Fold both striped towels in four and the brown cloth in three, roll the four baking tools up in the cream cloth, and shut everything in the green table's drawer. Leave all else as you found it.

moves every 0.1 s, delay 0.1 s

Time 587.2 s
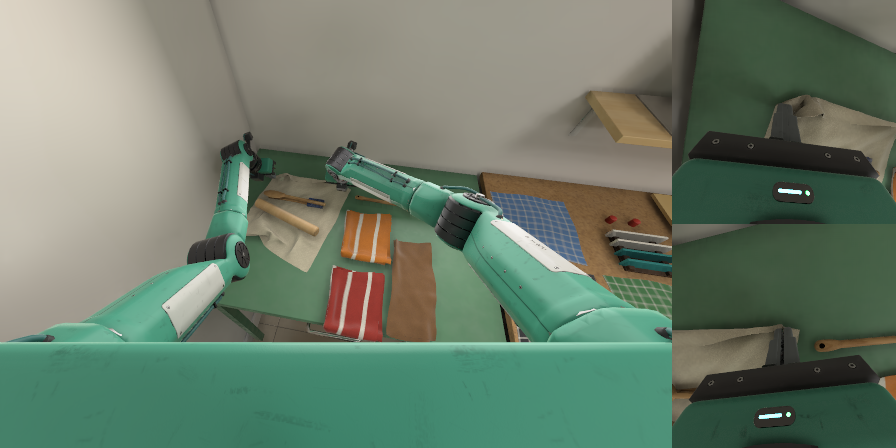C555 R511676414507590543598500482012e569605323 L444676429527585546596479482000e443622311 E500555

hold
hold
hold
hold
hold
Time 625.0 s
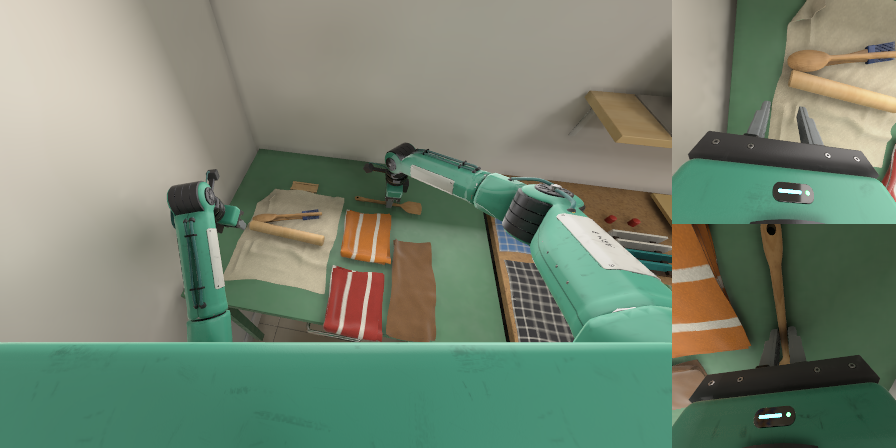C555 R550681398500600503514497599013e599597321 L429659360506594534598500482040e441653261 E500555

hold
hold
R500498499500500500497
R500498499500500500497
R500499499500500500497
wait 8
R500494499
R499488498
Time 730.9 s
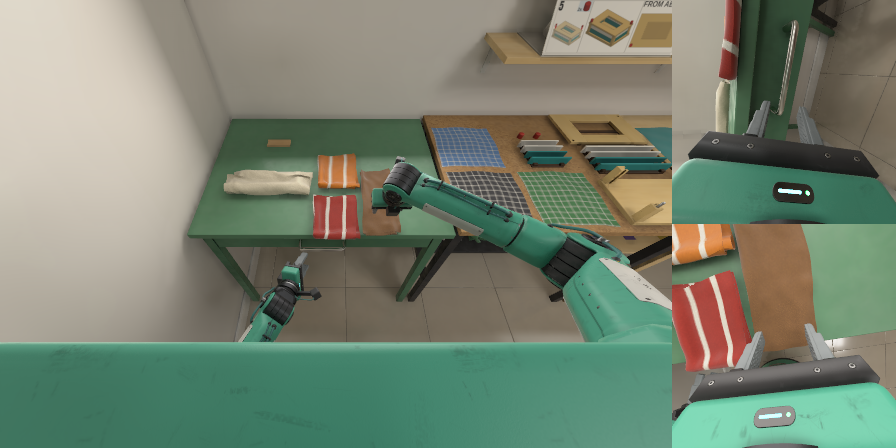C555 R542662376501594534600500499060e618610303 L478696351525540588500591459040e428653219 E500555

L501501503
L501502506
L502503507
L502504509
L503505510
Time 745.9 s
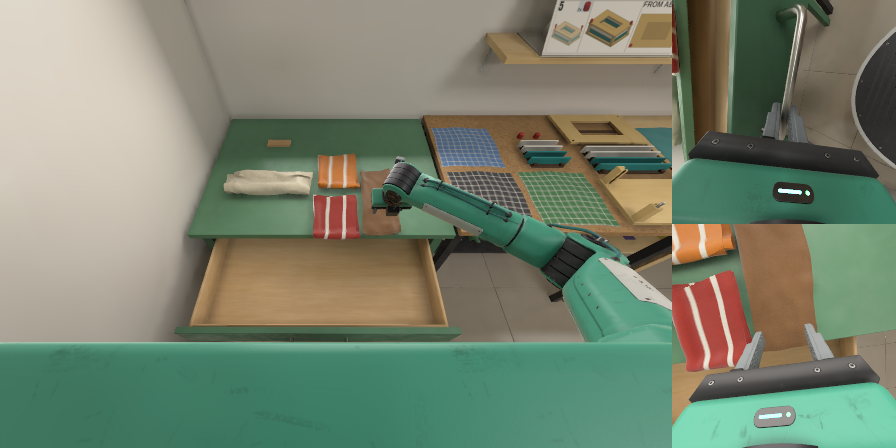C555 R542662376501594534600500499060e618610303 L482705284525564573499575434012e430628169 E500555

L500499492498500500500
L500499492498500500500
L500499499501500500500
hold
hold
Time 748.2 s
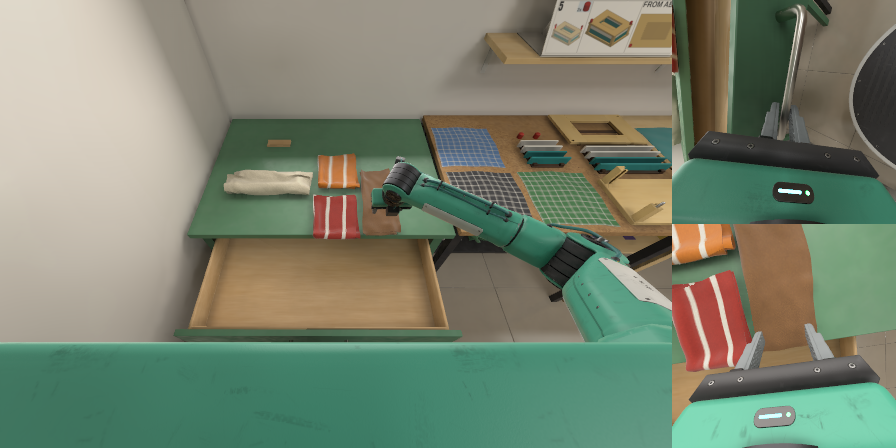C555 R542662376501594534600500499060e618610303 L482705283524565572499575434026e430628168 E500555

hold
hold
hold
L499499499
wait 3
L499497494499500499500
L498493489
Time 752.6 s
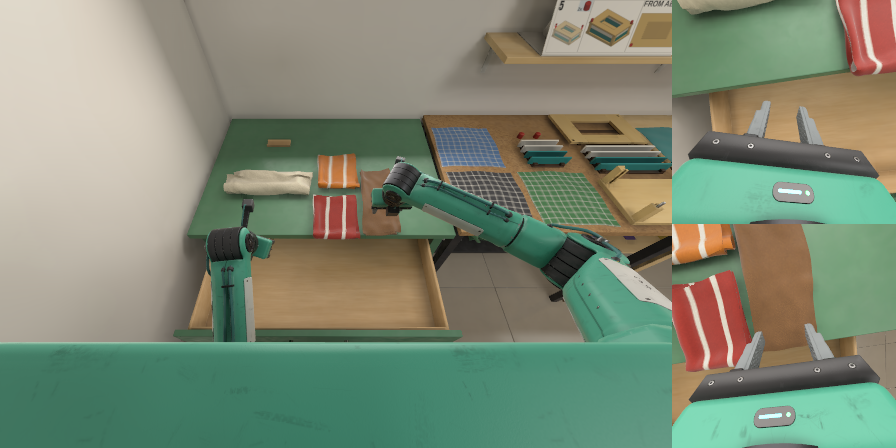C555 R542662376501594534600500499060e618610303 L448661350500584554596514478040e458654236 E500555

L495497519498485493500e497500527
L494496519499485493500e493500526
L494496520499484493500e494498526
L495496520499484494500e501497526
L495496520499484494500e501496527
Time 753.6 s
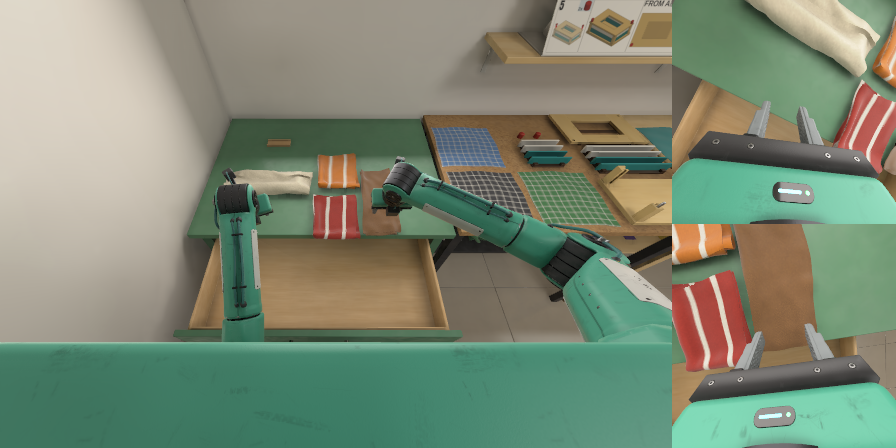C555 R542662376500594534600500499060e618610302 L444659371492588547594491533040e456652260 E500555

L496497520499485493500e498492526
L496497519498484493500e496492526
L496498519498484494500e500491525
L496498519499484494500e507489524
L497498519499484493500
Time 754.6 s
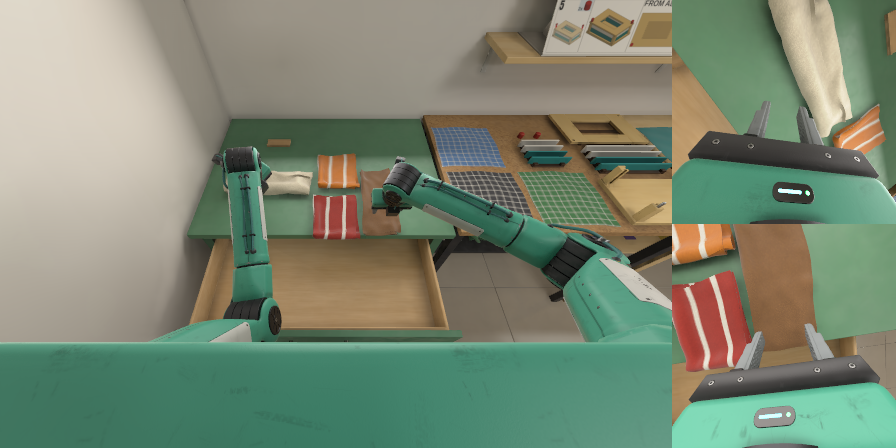C555 R542662376500594534600500499060e618610302 L441658392489592537555475579040e460641284 E500555

L498500517501483496500e503488518
L499501517501483496500
L499501516501483496500
L498501515501484496500
L499501515501484496500e497487518
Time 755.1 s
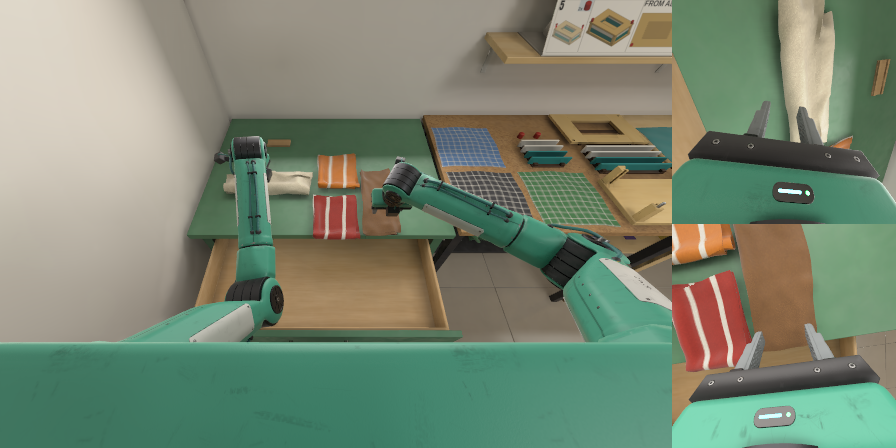C555 R542662376500594534600500499060e618610302 L440659403484593534523470593040e461634295 E500555

L499502514501485497500e490490516
L498502511500488497500e492491514
L498501508500491498500e497492512
L499500505501493498500
hold
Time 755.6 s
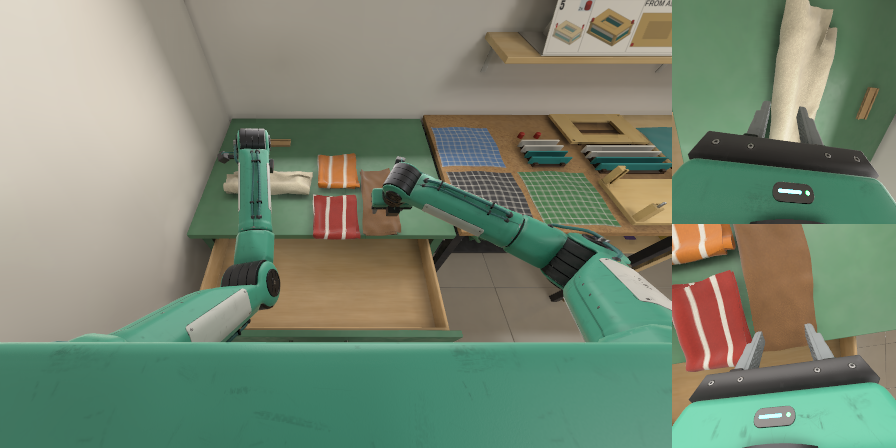C555 R542662375501594534600500499060e618610302 L440660409482593531501469595040e459630301 E500555

L499499500
L499499499500500500500
hold
R499500499500500500490
R499502500
R499506500499500500500
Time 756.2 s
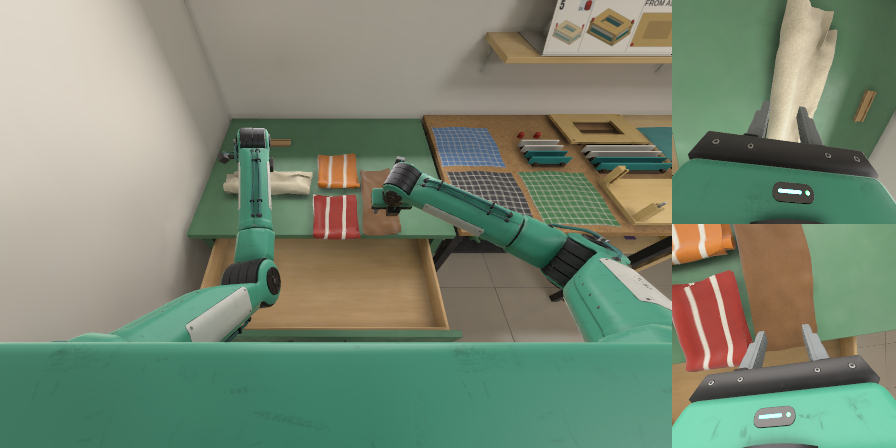C555 R542662376500594534600500499050e618610302 L440660409482593531500469595040e459630301 E500555

R499511501498500500500
R498514502497500500500
R498518502497500500500
R498520503497500500500
R498519503497500500500
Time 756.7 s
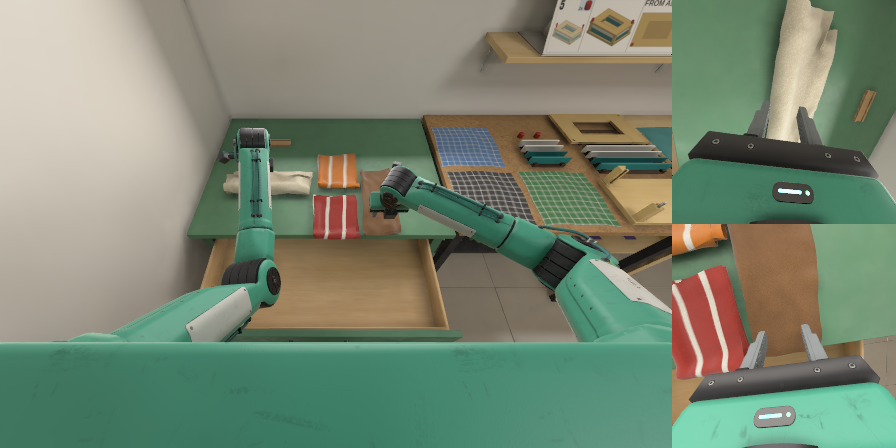C555 R541670377500595530600500499050e615612303 L440660409482593531500469595040e459630301 E500555

R498516502498500500500
R498512501498500500500
R499508501
R499503500
R500501499
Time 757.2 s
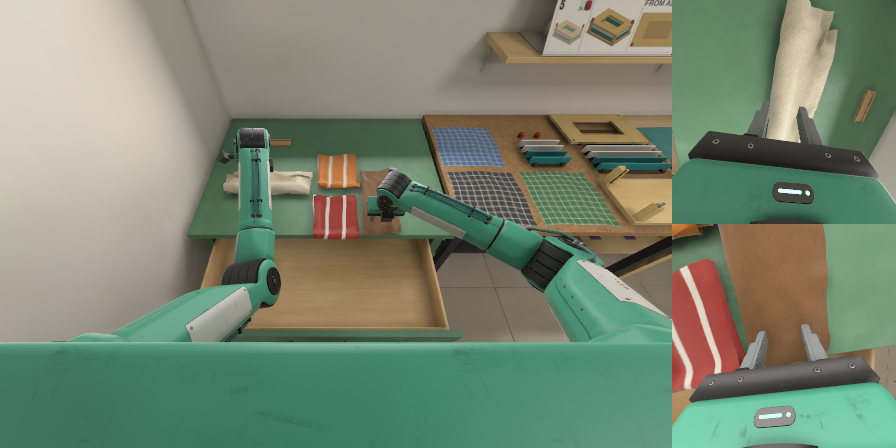C555 R541678378500597526600500499050e611615303 L440660409482593531500469595040e460630301 E500555

hold
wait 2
R500500499
hold
R499501499
R499502499
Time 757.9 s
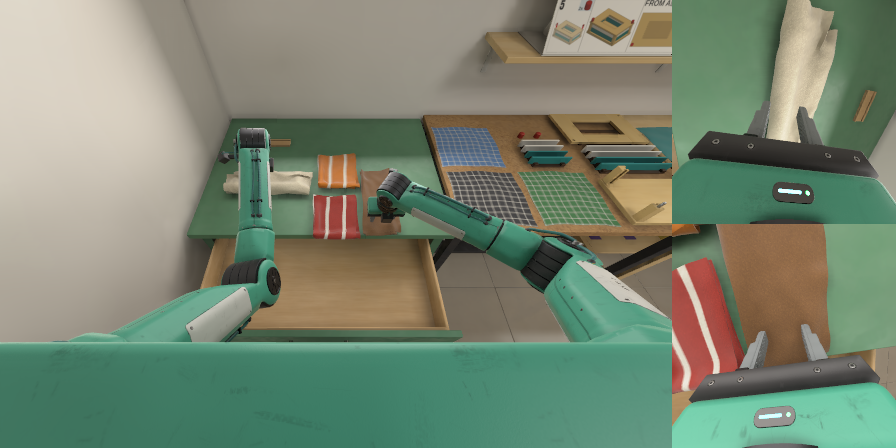C555 R541678378500596526600500499050e611615303 L440660409482593531500469595040e459630301 E500555

hold
R500501499
R499501499
R499502499
hold
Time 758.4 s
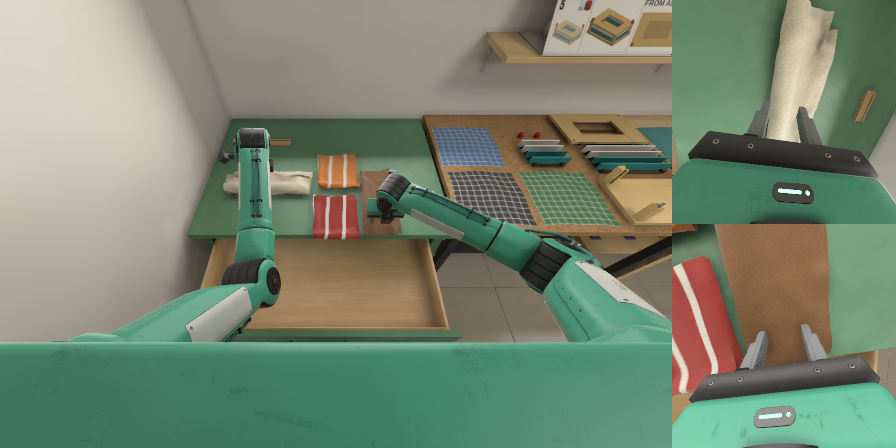C555 R541680378500596526600500499050e611615303 L440660409482593531500469595040e459630301 E500555

hold
hold
R500499499
hold
R500500499
R500501499
R500502499
hold
R500501499
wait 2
R500501498
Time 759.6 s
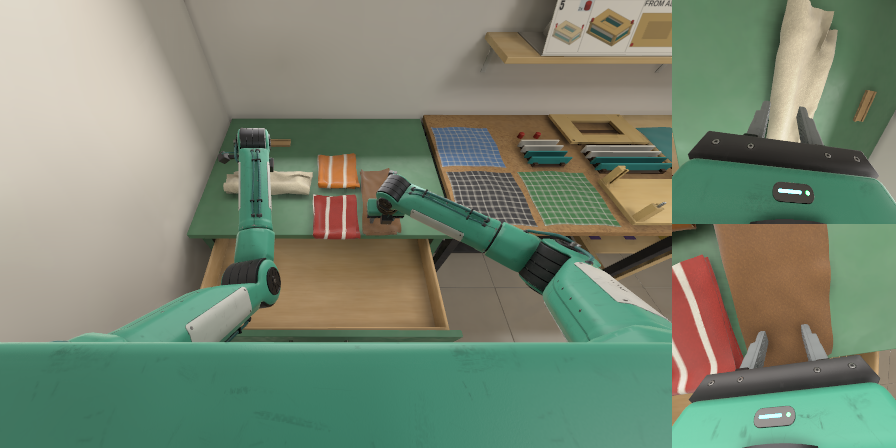C555 R541680379500596526600500499050e611616303 L440660409482593531500469595040e460630301 E500555

R500501496
R501501494
R502501491
R503501488
R503501487
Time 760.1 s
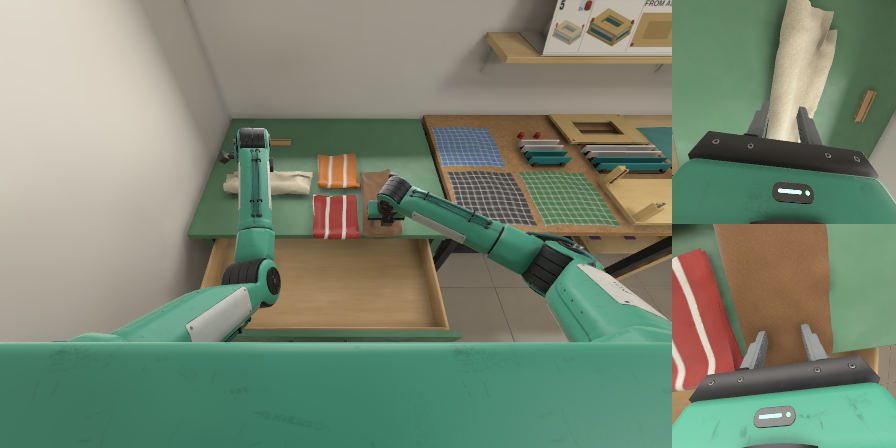C555 R541680375500596527600500499050e613616301 L440660409482593531500469595040e460630301 E500555

R503502487
R502502487
R502501489
R502502492
R501502494
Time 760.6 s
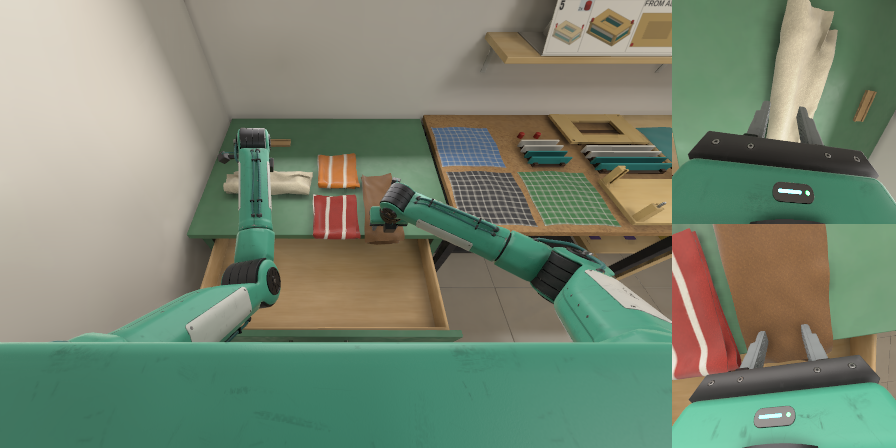C555 R542680371500596527600500499050e615617299 L440660409482593531500469595040e460630301 E500555

hold
hold
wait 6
R500495498501498499518
R500491496502496498500
R499484495503493497500
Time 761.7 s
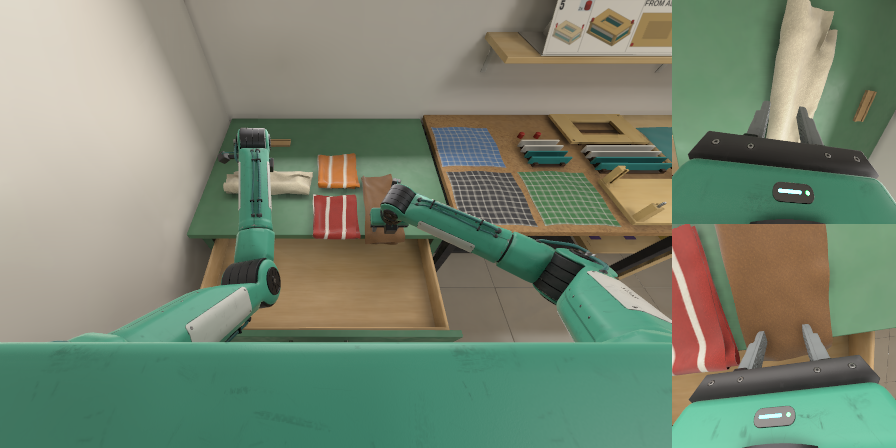C555 R543679370500596528600500501064e616616298 L440660409482593531500469595040e459630301 E500555

R499481494505491497500
R499483494507489495500
R499490491507488493500
R499493490508488492500
R499495489508488492500
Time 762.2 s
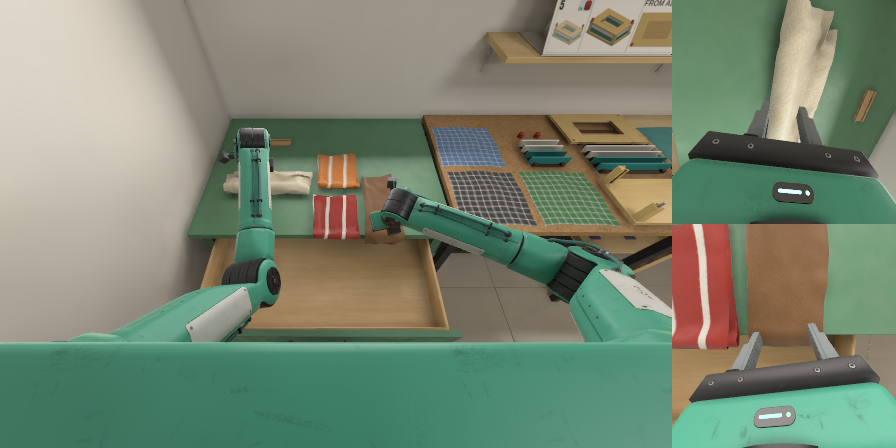C555 R542672366503593538598489519068e620614297 L440660409482593531500469595040e459630301 E500555

R499495488508488492500
R499496487508488492500
R499496487508488492500
R499497487508488492500
R500497487508488492500e506495498
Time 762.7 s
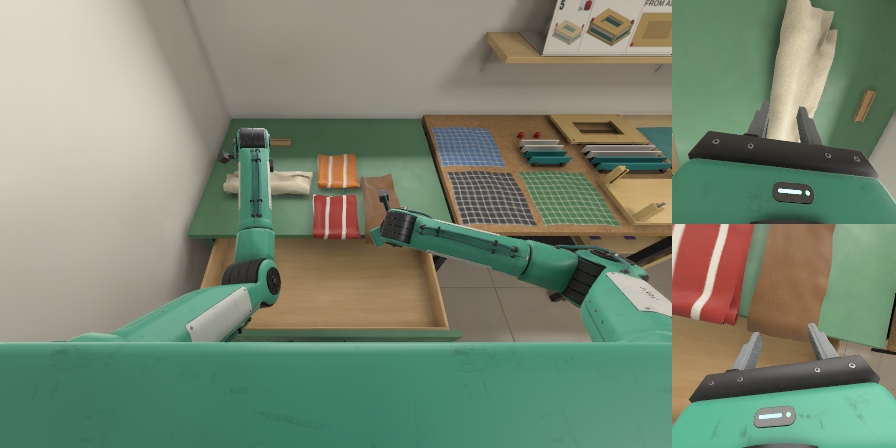C555 R542670360506585552588471537068e624612295 L440660409482593531500469595040e459630301 E500555

R500497487508488491500
R500497489508488492500
R499498489508488492500
R499498490508488492500
R499499491508488492500
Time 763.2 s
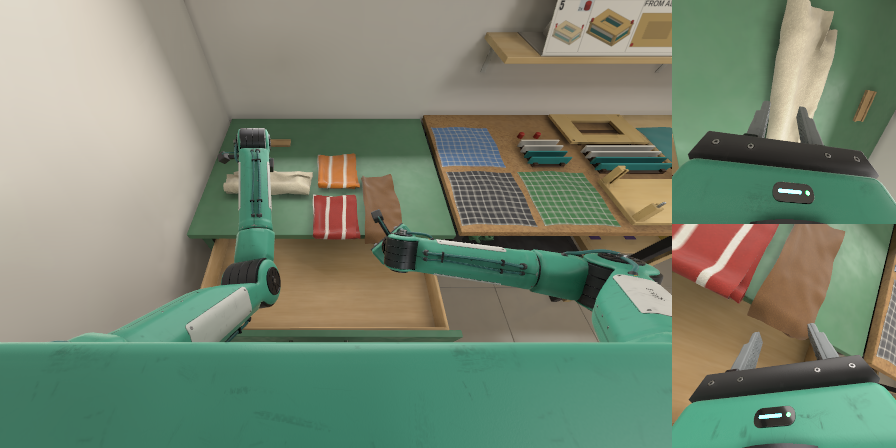C555 R542669354504574567571451550068e628611292 L440660409482593531500469595040e459630301 E500555

R500499492508488492500
R500499493508488491500
R500500495509489490500
R499501496509490490500
R500503496509491490500e500499501
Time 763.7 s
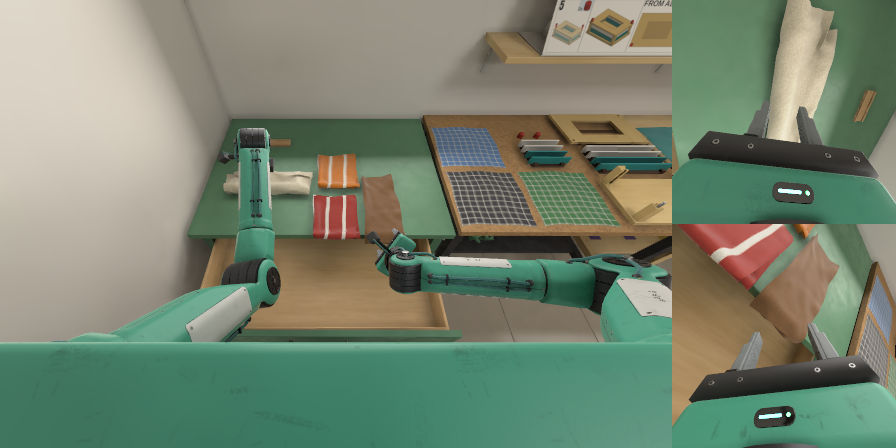C555 R542669351501564577552434554068e630610291 L440660409482593531500469595040e459630301 E500555

R500504496509491490500
R500506497509490490500
R500508497509490490500
R501508497509491490500
R501509497509491490500
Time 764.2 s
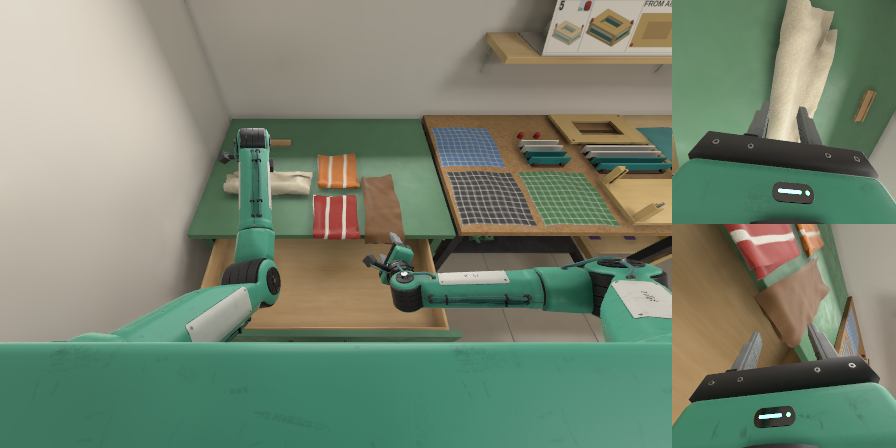C555 R543674350497549587527416548068e630611290 L440660409482593531500469595040e459630301 E500555

R501510497509490490500
R501511498509490490500
R501510498508492491500
R500508499507493493500
R500506499505495495500
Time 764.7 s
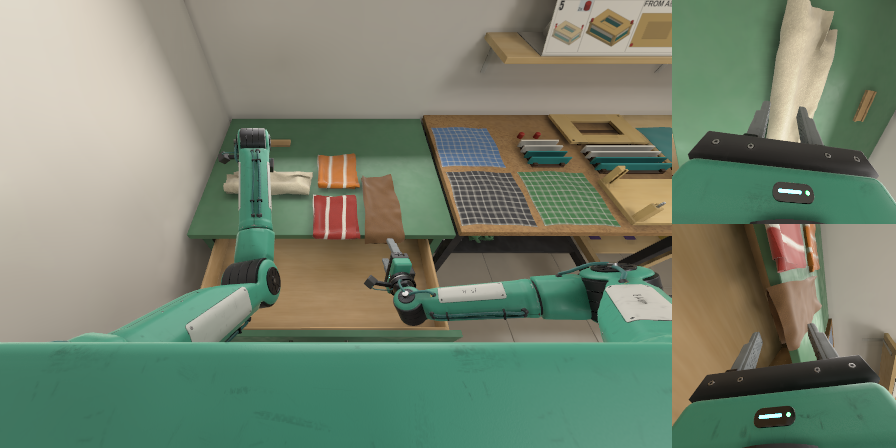C555 R543679349490537592506408538068e629612289 L440660409482593531500469595040e459630301 E500555

R500505499503496496500e498500504
R499502499502498498500
R499500499501499499500
hold
hold
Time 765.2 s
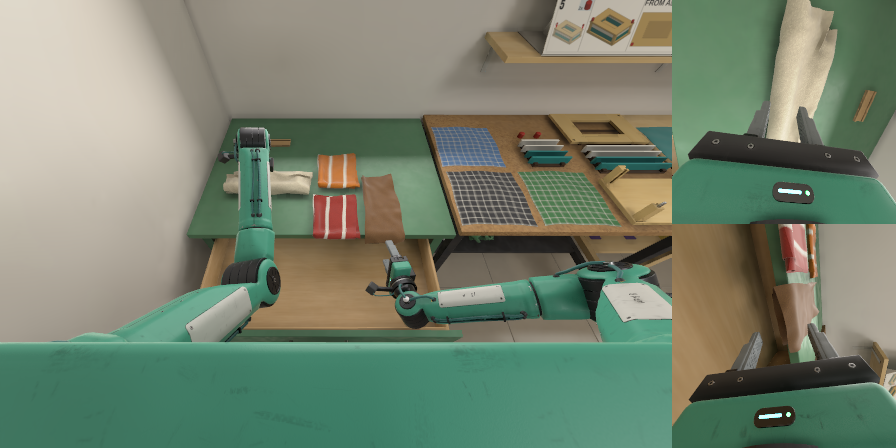C555 R543680349487534593500406534068e629612289 L440660409482593531500469595040e459630301 E500555

R499499502
R498499506
R496500509
R495501511
R495502514
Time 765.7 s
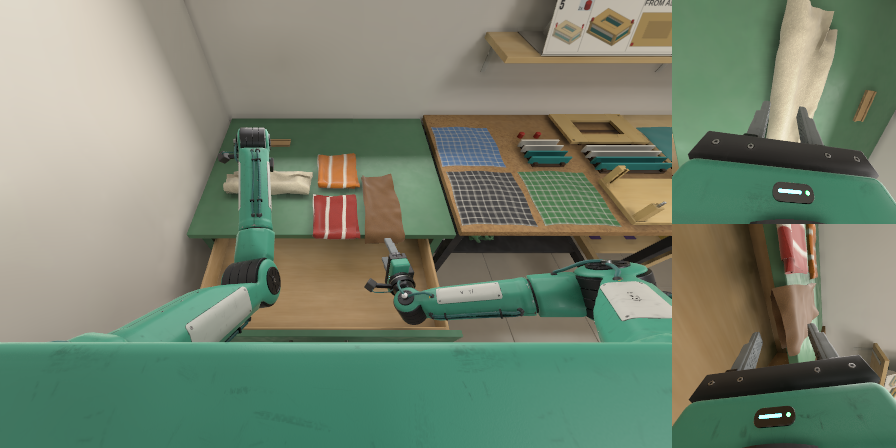C555 R542681352487534593500406534068e628613290 L440660409482593531500469595040e459630301 E500555

R496501517
R497501519e493497510
R498500518e493496510
R498500516
R498500513
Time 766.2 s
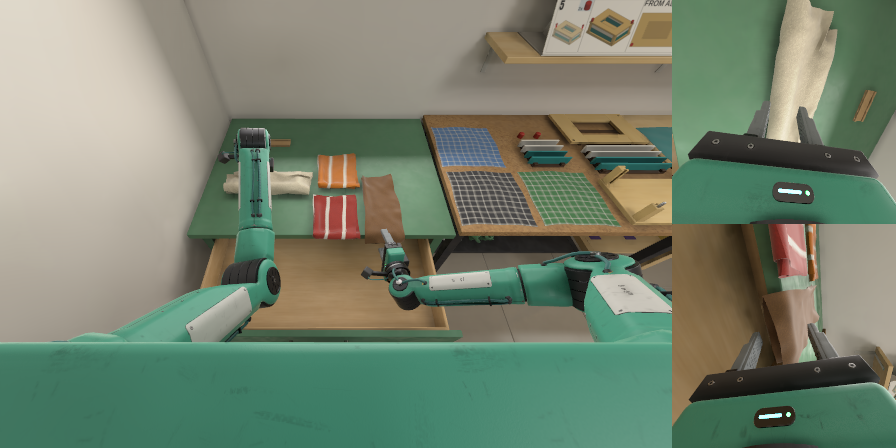C555 R541682362487534593500406534068e625612294 L440660409482593531500469595040e459630301 E500555

R499500510
R499499507
hold
hold
hold
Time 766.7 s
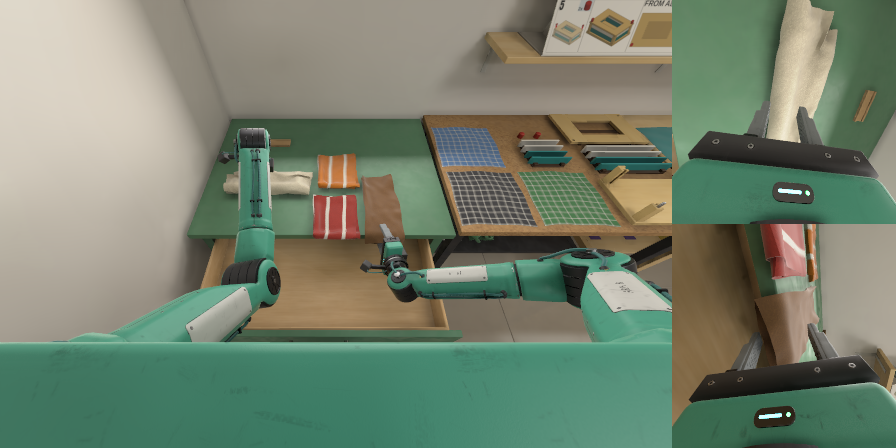C555 R541682366487534593500406534068e623612296 L440660409482593531500469595040e459630301 E500555

R500498499500500500497
hold
R499497498500500500497
R499497498
R499497498500500500497
R499497498
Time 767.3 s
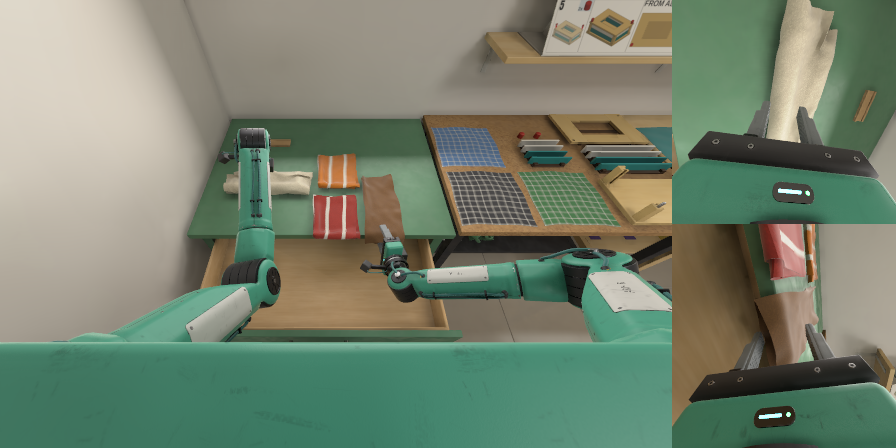C555 R541682366487534593500406534062e624612295 L440660409482593531500469595040e459630301 E500555

R500497498500500500497
R500497498
R499497498500500500497
R499497498
R499497498501500500497
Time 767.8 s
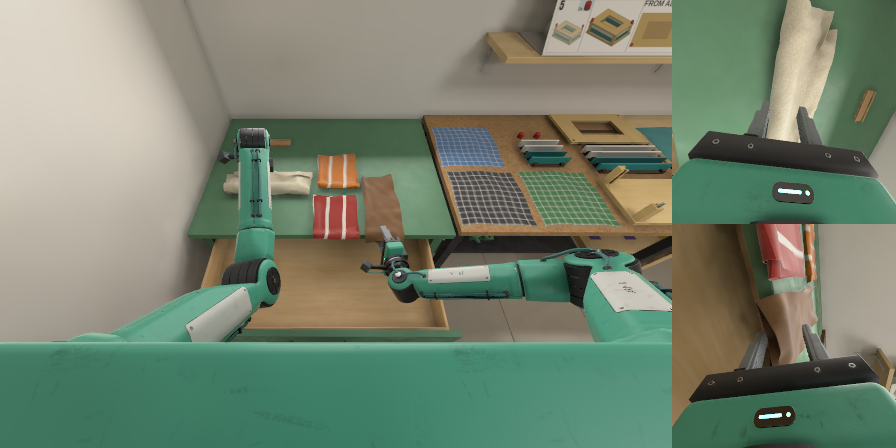C555 R541681365487534593500406535053e624612295 L440660409482593531500469595040e459630301 E500555

R500497498
R500498498500500500497
hold
R499498499500500500497
hold
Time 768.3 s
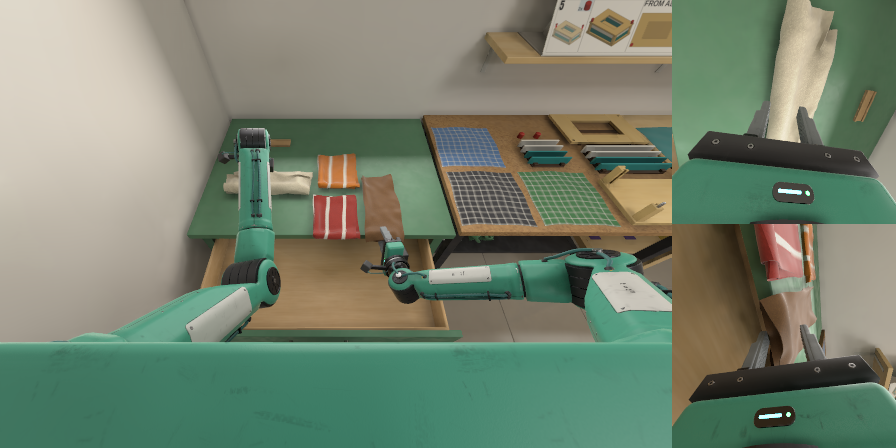C555 R541680364487534593500406534044e625611295 L440660409482593531500469595040e459630301 E500555

R499498498500500500497
R500498498
R500498498500500500497
hold
R499498499500500500497
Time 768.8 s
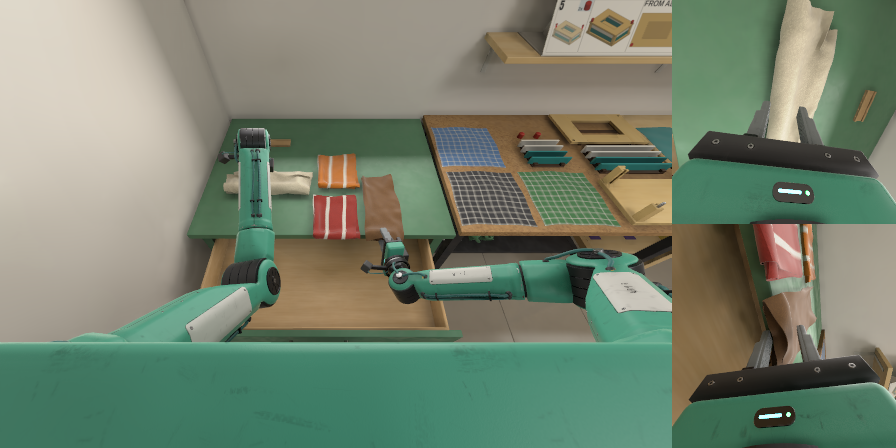C555 R541679364487534593500406534038e625611295 L440660409482593531500469595040e459630301 E500555

R499498498
R499497498500500500497
hold
R500498499501500500497
R500498499
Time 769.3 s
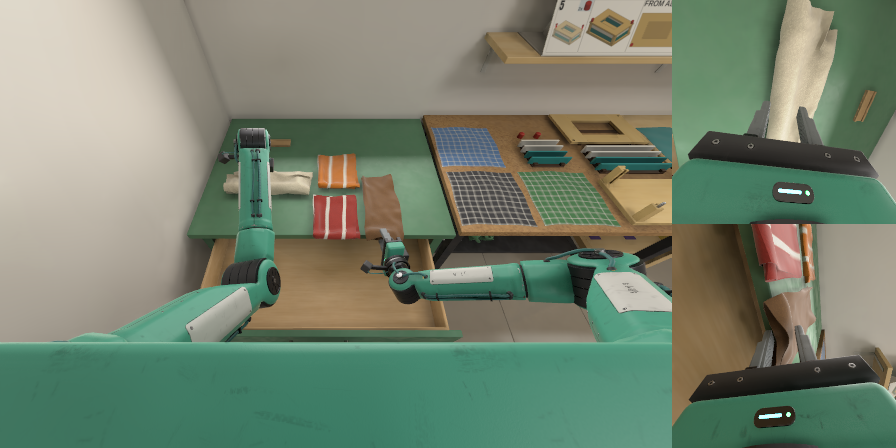C555 R541679364487534593501406534029e625611295 L440660409482593531500469595040e459630301 E500555

R500498498500500500497
R499498498
R499498499500500500497
hold
R499499499500500500497
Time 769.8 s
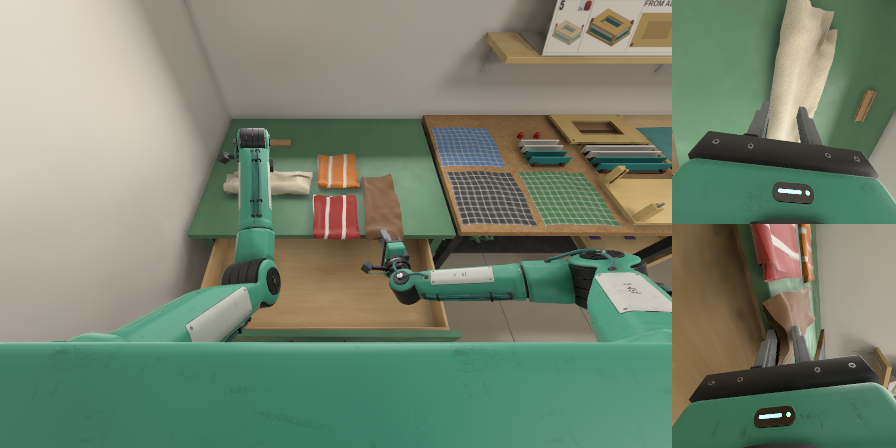C555 R541678363487534593501406534023e625611295 L440660409482593531500469595040e459630301 E500555

hold
R499499499500500500497
hold
R500499499500500499497
hold
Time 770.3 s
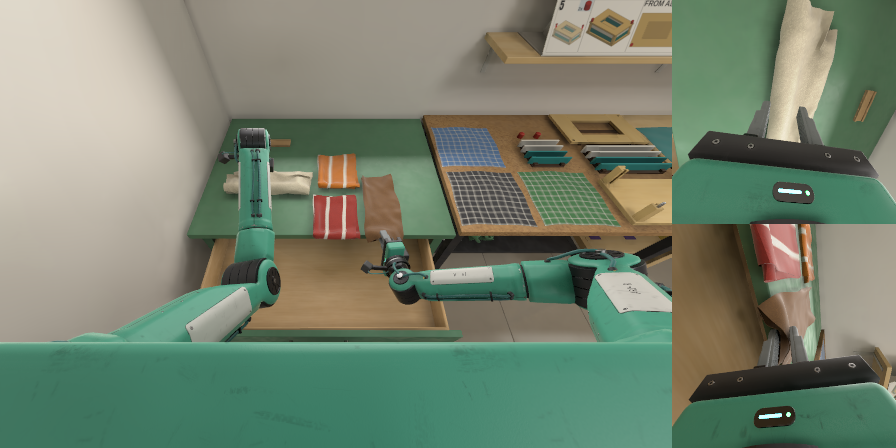C555 R541678363487534593501406534014e625611295 L440660409482593531500469595040e459630301 E500555

R500499499500500500497
hold
R499499500500500500497
hold
R499499499501500500497
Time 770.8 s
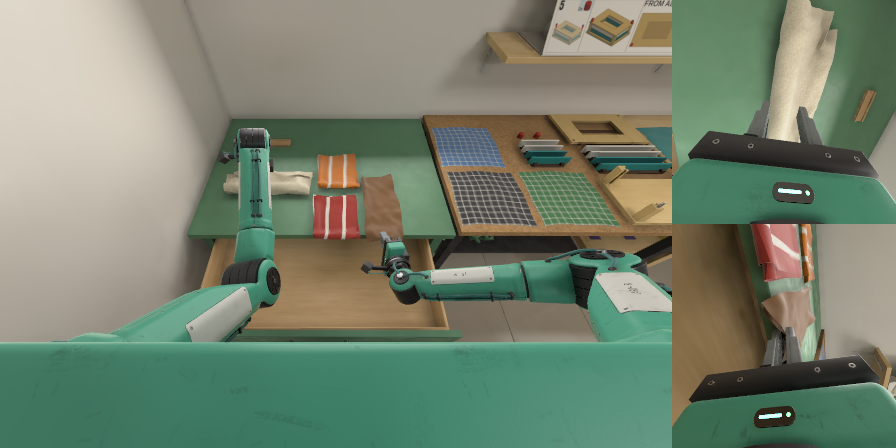C555 R541678363487534593500406535007e626611295 L440660409482593531500469595040e459630301 E500555

hold
R500499499500500500500
hold
hold
R499499495498500500500e500496504
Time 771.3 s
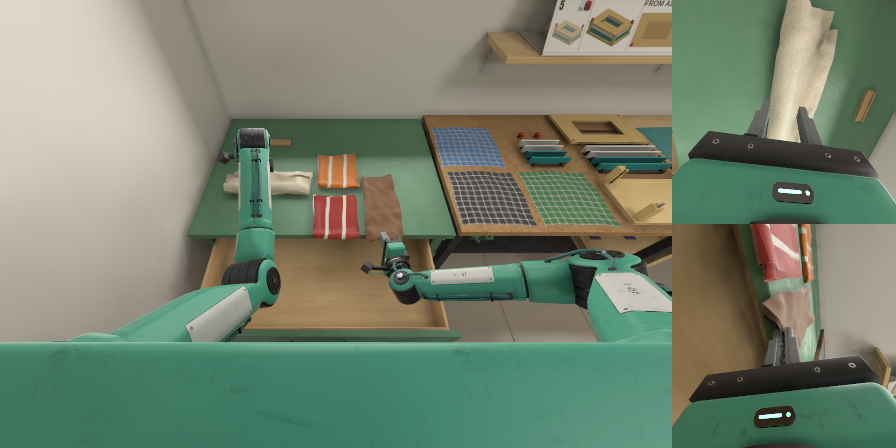C555 R541678363487534593500406534004e626611294 L440660409482593531500469595040e459630301 E500555

R499500490495500500500
R500501486492500500500
R500503482490500500500
R500504478488499500500
R500506474485499500500
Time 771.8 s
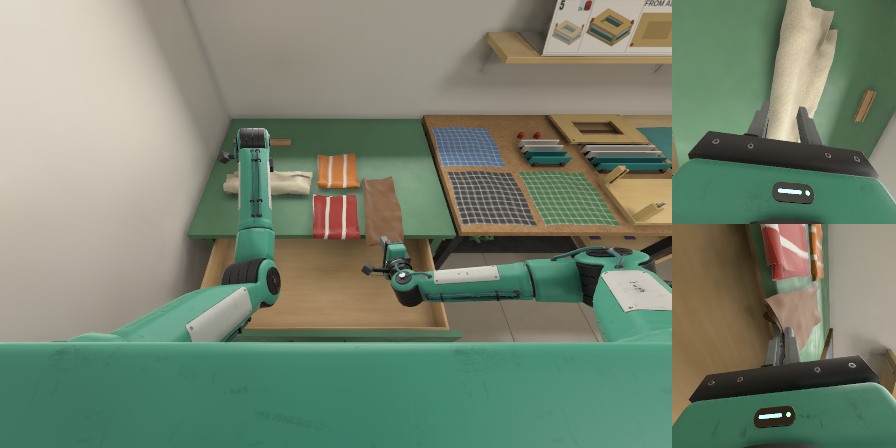C555 R541679358487543589500410544004e628609295 L440660409482593531500469595040e459630301 E500555

R500508474484500500500
R500510475484500500500e504492503
R500512476484500500500e502492505
R500514477484500500500
R500514480486500500500
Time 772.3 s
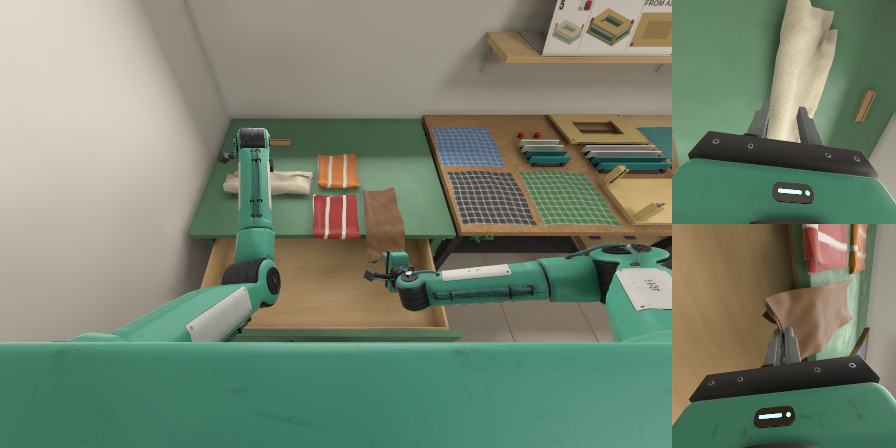C555 R541684345486566574500426567004e631605294 L440660409482593531500469595040e459630301 E500555

R501512483489500500500
R500510487491500500500
R500507491493500500500
R499503495
hold
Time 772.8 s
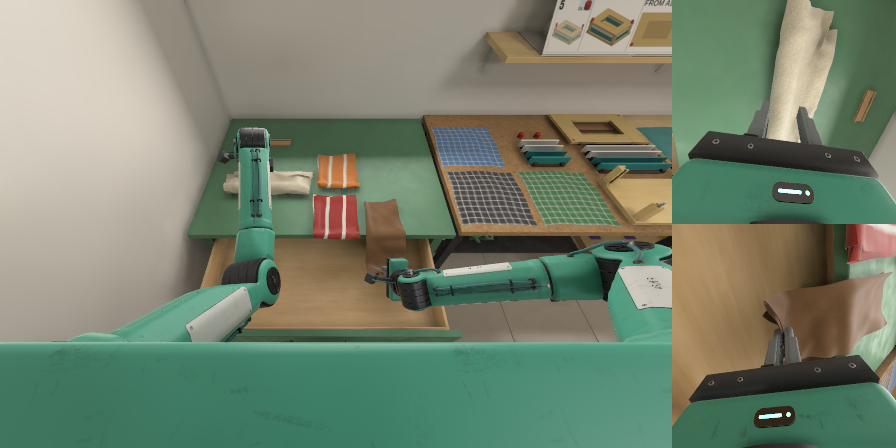C555 R542691337486580559500441581004e631604295 L440660409482593531500469595040e459630301 E500555

hold
hold
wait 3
R500503496497500500500
R500507491494500500500
R500510486491500500500
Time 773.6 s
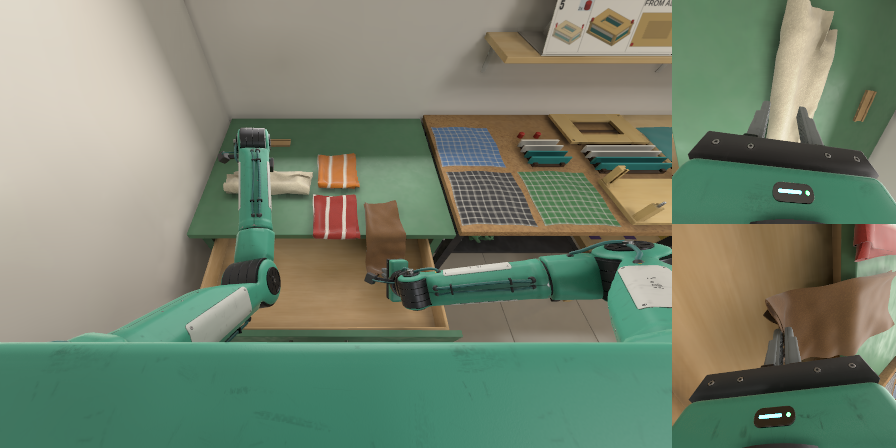C555 R542692336486581556500443582004e631604295 L440660409482593531500469595040e459630301 E500555

R501513481489500500500
R501515474486500500500e497496506
R501516468483500499500
R501515463482500499500
R501514460483501500500
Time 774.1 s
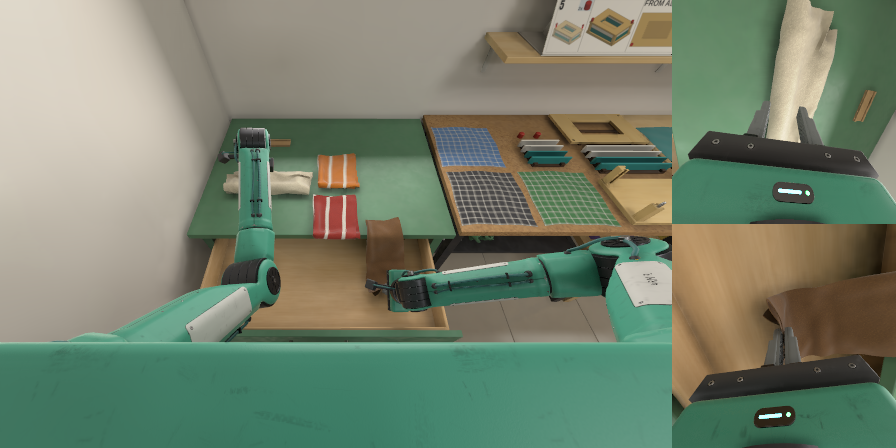C555 R542700324487593535500465594004e630603297 L440660409482593531500469595040e459630301 E500555

R501511462485500500500
R501507468488500500500
R501504475491500500500
R500503481494500500500
R500501489
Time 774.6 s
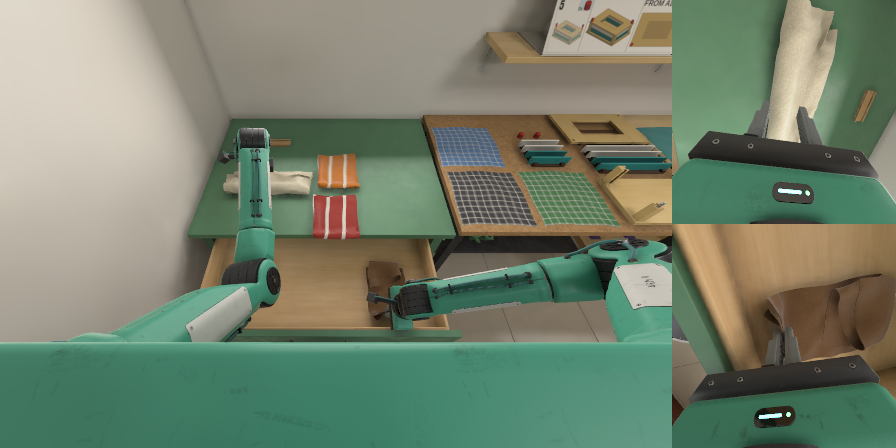C555 R543705306486598513501487599004e631604295 L440660409482593531500469595040e459630301 E500555

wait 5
R499500500
hold
hold
hold
hold
R499497501e498496505
R499495503
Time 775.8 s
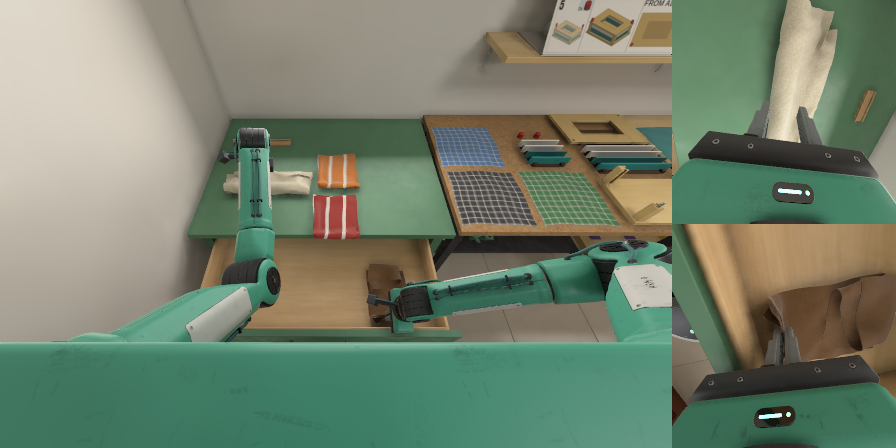C555 R543705306486598513501487599004e631604295 L440660409482593531500469595040e459630301 E500555

R499492505
R500489506
R500486508501500500500
R500484510
R500483512
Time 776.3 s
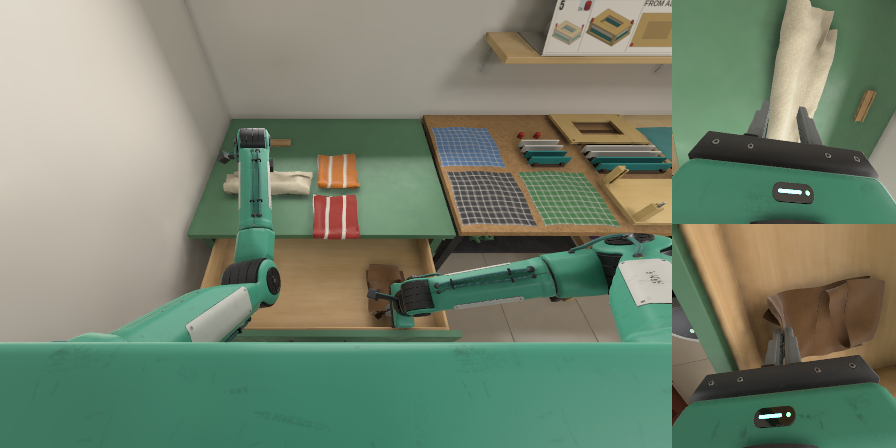C555 R543701309486598513501487599004e631601297 L440660409482593531500469595040e459630301 E500555

R500484512501500500500
R500484512
R500484511
R500484512501500500500
R500484512
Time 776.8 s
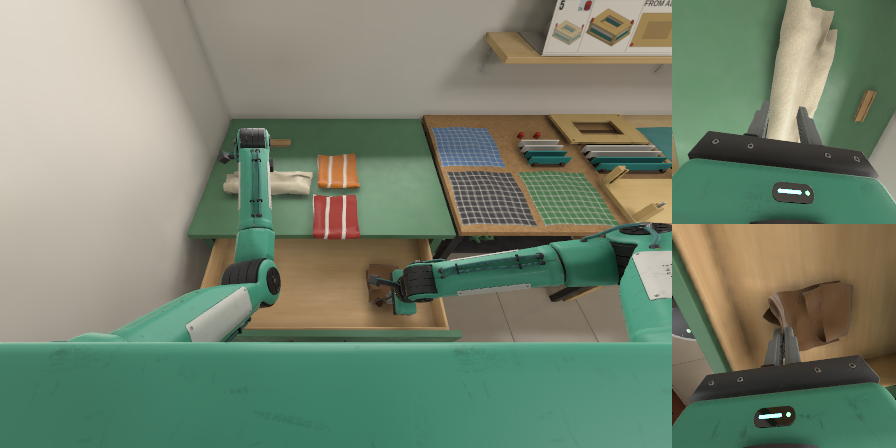C555 R544691316486598514501485599004e633594299 L440660409482593531500469595040e459630301 E500555

R500484512501500499500
R500484512
R499485512501500500500
R500485513e500488506
R500485513501500500500e500488506
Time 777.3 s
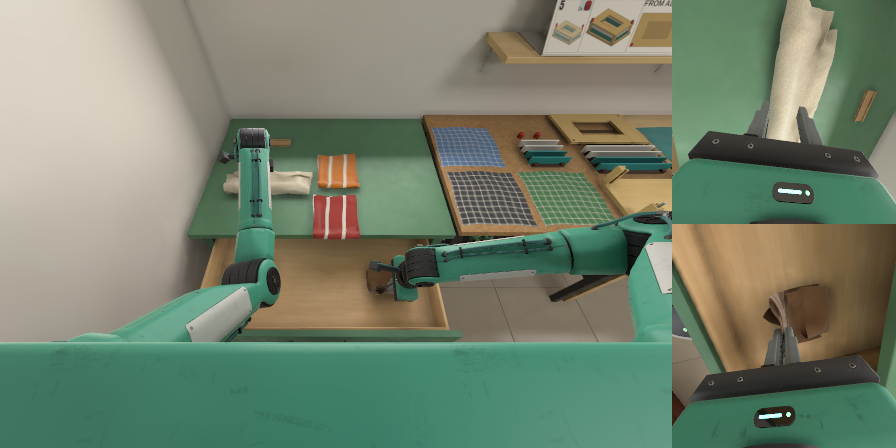C555 R544684322486598516500484599004e634590301 L440660409482593531500469595040e459630301 E500555

R500485513501500500500e500489505
R500485513501500500500
R501485513
R501486513501500500500
R500485514502500500500
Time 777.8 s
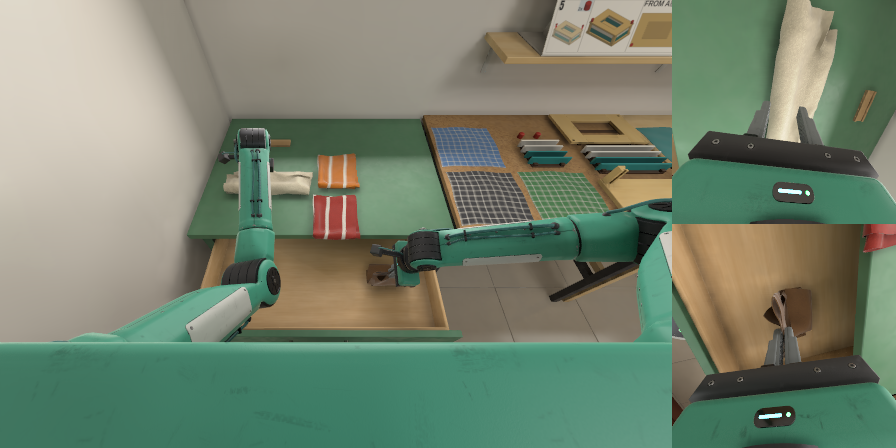C555 R544676330486597518500482598004e635583303 L440660409482593531500469595040e459630301 E500555

R500486513
R500486513
R500488512501500499500
R500489510
R500491507501500500500
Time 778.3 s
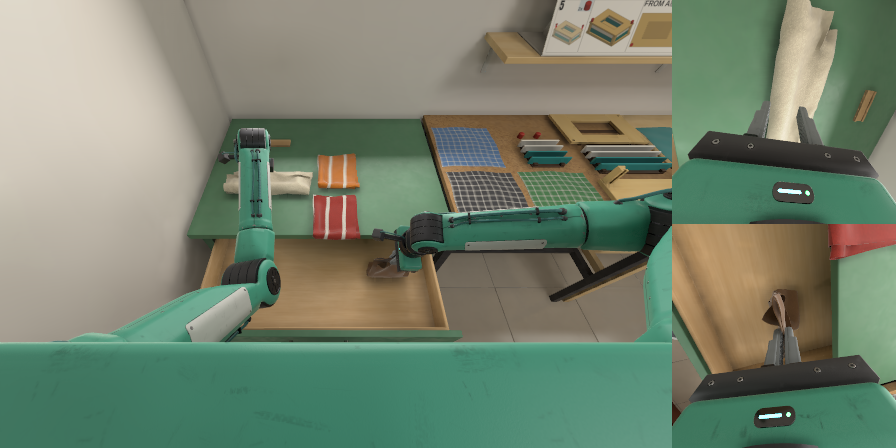C555 R545670337487597520500480598004e635580304 L440660409482593531500469595040e459630301 E500555

R500493505
hold
hold
hold
R499499499
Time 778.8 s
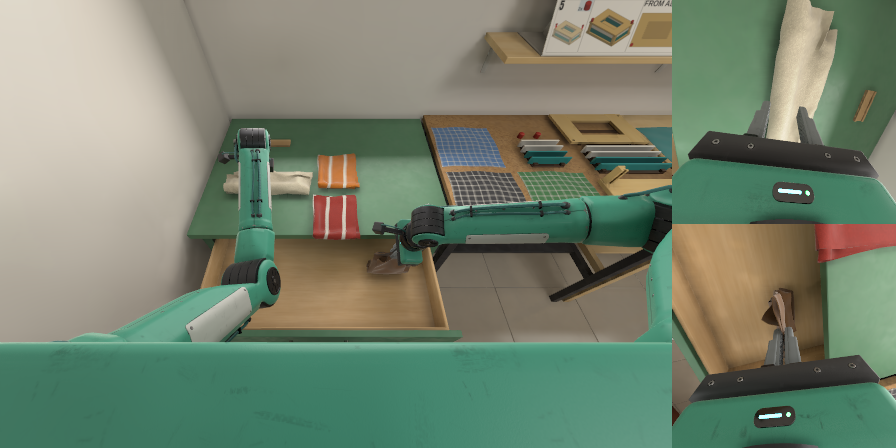C555 R545668339486597520501480598004e635579304 L440660409482593531500469595040e459630301 E500555

hold
hold
hold
hold
hold
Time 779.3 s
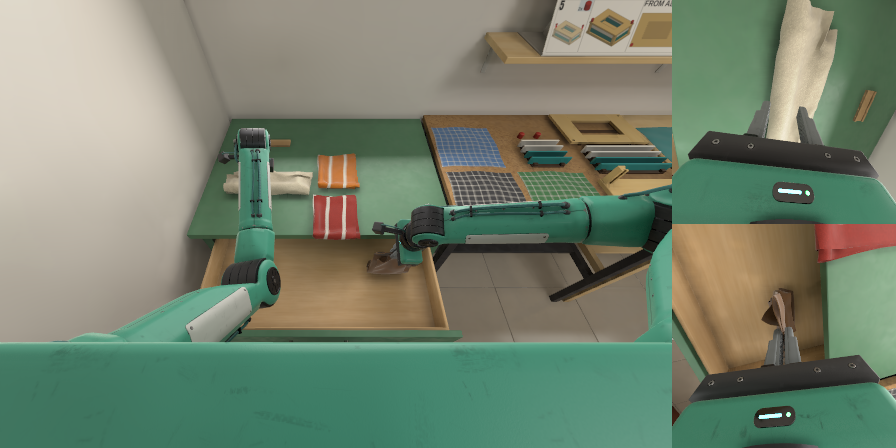C555 R545668339486597520501480598004e635579304 L440660409482593531500469595040e459630301 E500555

R499498501
R500497503
R500496506
R500495508
R500493510
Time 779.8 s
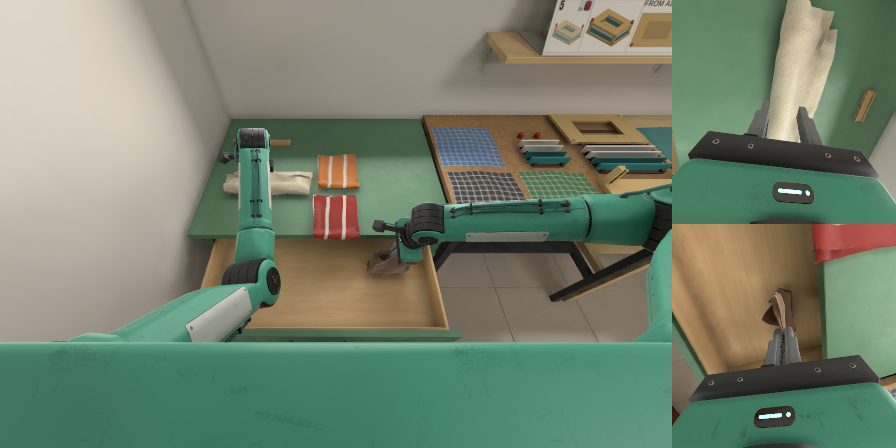C555 R545667341486597520501480598004e635578305 L440660409482593531500469595040e459630301 E500555

R501492511
R500492511
R500493511e497494505
R500493511e497494505
R501494509e499495503
